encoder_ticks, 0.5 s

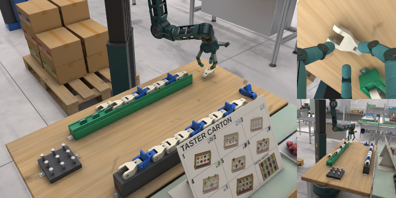R joints 28 0 108 44 -105 101, 374 -67 74, 2 4 -100, -44 -90 -4, 46, tips 0 -32 153, 27 16 153, -27 16 152. Torso joints 811. Base. Camera 262 -1548 921, -12 80 -59, 99 13 -4
2371,2048,3275,2552,856,3194,46,0,-32,153,27,16,153,-27,16,152,811,0,0,2048

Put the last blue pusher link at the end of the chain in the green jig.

2371,2039,3187,2533,933,3126,46,0,-32,153,27,16,153,-28,16,153,811,0,0,2048
